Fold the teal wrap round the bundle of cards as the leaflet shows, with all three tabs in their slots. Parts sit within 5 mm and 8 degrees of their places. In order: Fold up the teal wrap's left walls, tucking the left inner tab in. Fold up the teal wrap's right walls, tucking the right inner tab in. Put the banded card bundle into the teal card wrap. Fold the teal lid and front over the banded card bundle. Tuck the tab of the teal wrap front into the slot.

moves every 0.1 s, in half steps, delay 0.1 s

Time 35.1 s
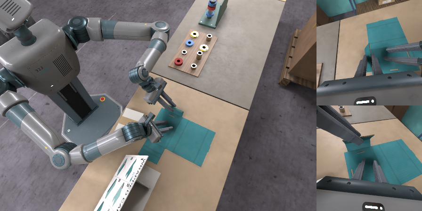C562 R503740354558572539557499418031e385717310 L509727372557579477453509412018e494688468

L522466540485500509500
L537454569477500512500
L547460586475500513500
L553484598472500514500e473500661
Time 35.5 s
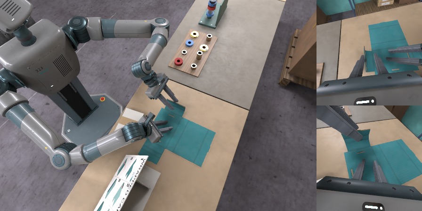C562 R503740354558572539557500418031e385717310 L512723377555579472452502412037e494687477

L555512599469500515500
L544548583469500517500
L530572555469500517500
L505566509469500517500
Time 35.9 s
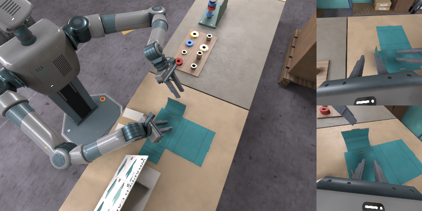C562 R503740354558572539557499418031e385717310 L520723392548578459453484413037e489689502

L484544467466500518500
L465520435466500518500
L457510420466500518500
L457520420465500520500e502534481
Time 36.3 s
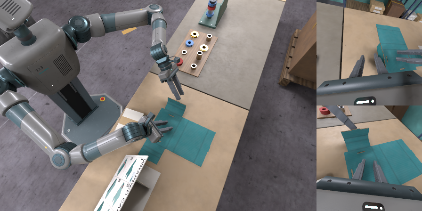C562 R503740354558572539557500418031e385717310 L520732390540573445456464418037e485694510

L462534428468502519500e499536487
L469530442480502511500
L472520450497502503500
L475510456514500493500
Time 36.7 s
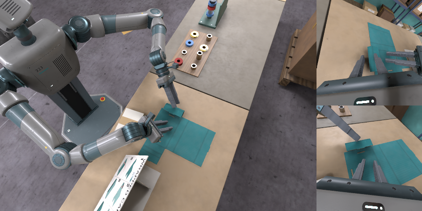C562 R503740354558572539557499418031e386717310 L513735379534566433460446426037e485699508

L481510463525500487500
L486514472534500482500
L491516481537500481500
L494510489528500486500
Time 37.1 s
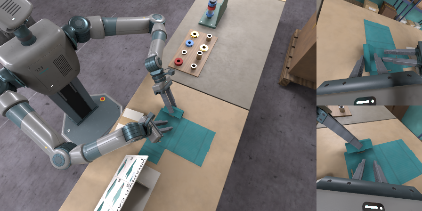C562 R503740354558572539557499418031e386717310 L510737373538571440457456421038e488701497

L498506495517500492500
hold
hold
hold
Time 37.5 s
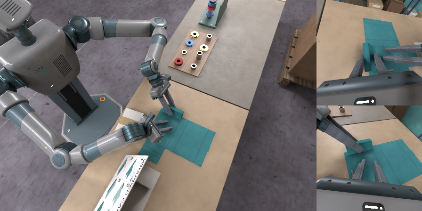C562 R503740354558572539557499418031e386717310 L509738372542575448455468417038e490700490

hold
L501502498500500500490
L501502498500500500490
L501502498500500500492
hold
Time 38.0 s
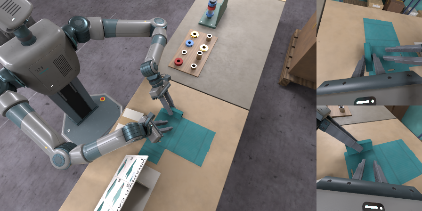C562 R503740354558572539557499418031e386717310 L509738372542575449454468417028e490700490

hold
hold
L500498500497500503500
L500492500489500506500
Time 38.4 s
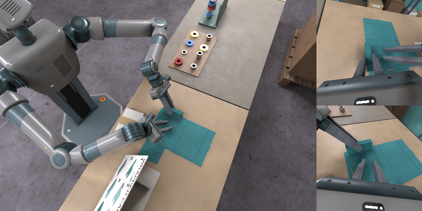C562 R503740354558572539557499418031e386717310 L509738372542575449454468417022e490700490

L499492497491500505500
L498496495506500496500
L497500492524500486500e513480445
L496504489537500481500
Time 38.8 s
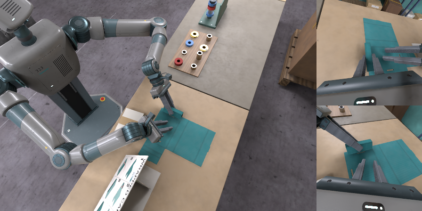C562 R503740354558572539557499418031e385717310 L509738372541574446455465418023e490700491

L494506489541500477500
L496508489543500477500
R497534501 L496512489535500480500
R497522501 L497518492523500488500
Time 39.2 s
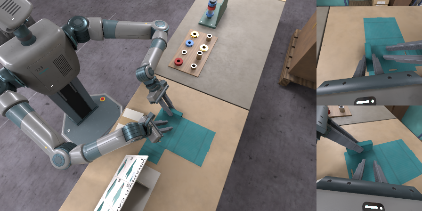C562 R503740354558572539557499418031e386717310 L509738371550578463453488413023e493696478

R498508504497496507500 L496522494
R501490507498494505500
R510472513498486504500 L497514497
R521454522500474500500
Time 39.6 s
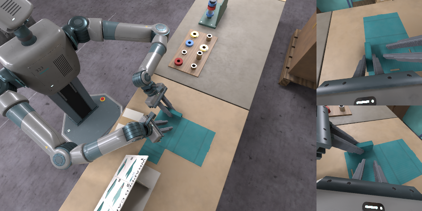C562 R503740354556573539558500418032e386715310 L509740371554578470452499412023e493696472

R531442529502466496500
R534440532503460497500
R534450541503458497500
R535462550504456495500
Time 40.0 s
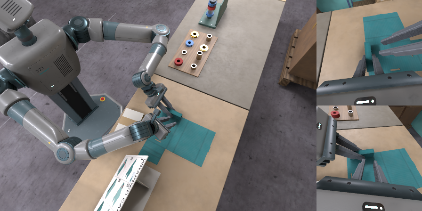C562 R508732358549573548570500429032e394707315 L509740370554578470453499412023e493696472

R529476552504458495500
R524488550502464495500
R516504538502474496500
R507526523
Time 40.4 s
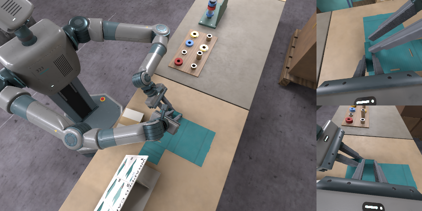C562 R514728365537571560585500447032e405696328 L509740370554578470453499412023e493696472

R500538511
R497540503
R496516498
R496492498
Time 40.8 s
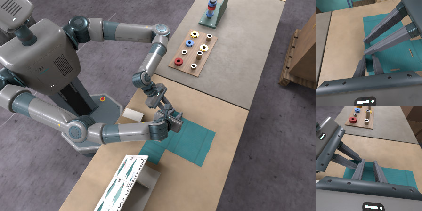C562 R515731368534570563588499452032e407695334 L509740370554578470453499412023e493696472

R490470487 L497506501
R479450469 L497500501
R476444461 L497498501
R478460471
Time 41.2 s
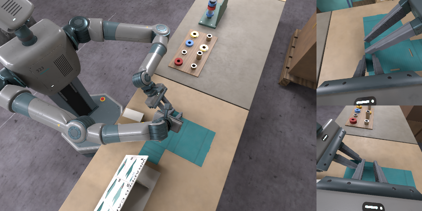C562 R514727366534570562588500452032e406693330 L509740370554578470452499412023e493696472

hold
L498498504
R496496500
hold
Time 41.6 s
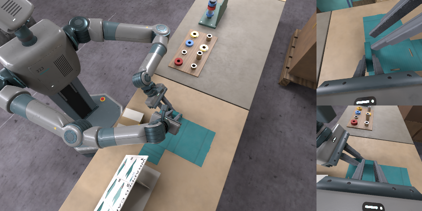C562 R512723363534571562588500452032e405692328 L509740370554579470452499412023e493696472

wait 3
L496496500
hold
hold
L496496500
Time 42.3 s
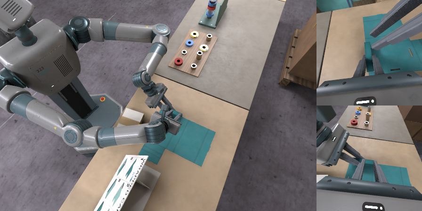C562 R512723363534571562588500452032e405692328 L509739371554579470453499412023e493696472

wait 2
L507498505500502500500
L519498513500504500500
L539498526500508500500
L556498538500510500500
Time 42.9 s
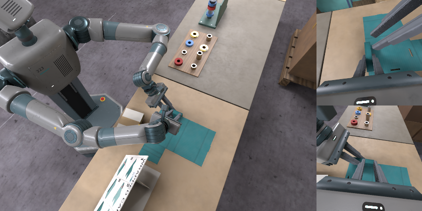C562 R512723363534570562588500452032e405692328 L510739371554579470452499412023e493695473

L569498548500512500500
L575498553500514500500
L581496555501514498500e490486572
L581496553501514498500
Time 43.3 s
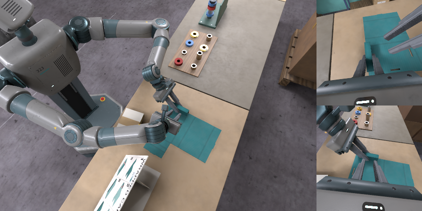C562 R512723363534570562588500452032e405692328 L520740378551579466446499416023e492695484

L580496553501514498500
L574498550500514500500
L560498542500512500500
L545498531
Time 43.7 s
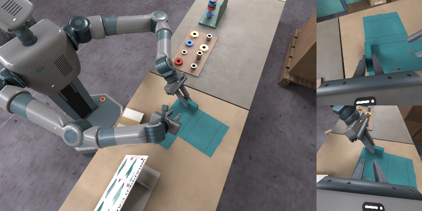C562 R512723363534570562588500452032e405692328 L533739386548579463439499420023e490692495

L525496518
hold
hold
hold
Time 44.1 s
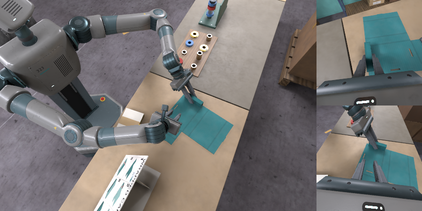C562 R512723363534570562588500452032e405692328 L539740390547579461437499422023e489692499

hold
R495498498500504500500 L498496499501500498509
R492498494500510500500
R487498485501522503500 L496486498
R484498478503532503500e467548455 L496470498
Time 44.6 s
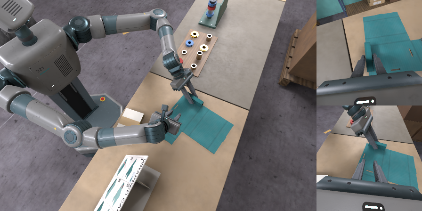C562 R512723363535571562587500451032e404693327 L539739390548579461437500422032e489692499

R479498473503540503500e455552443 L496446498498502499500
R478496471503546503500e452550444 L495430496498506499500
R477496468503548503500 L493424490498512499500
R475496467505550504500 L488430482500520500500
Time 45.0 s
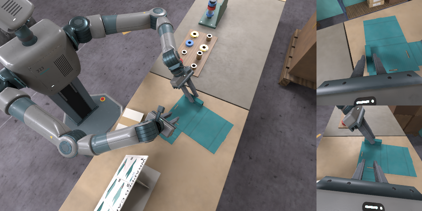C562 R510723359545571554575502434032e397701318 L539733390547579460436500423032e490690499

R476498465505550504500 L483448473498530499500
R477498464505550504500 L479468464498538499500
R475498463505550504500 L478484460496542498500
R474498465505552504500 L477492457496546498500
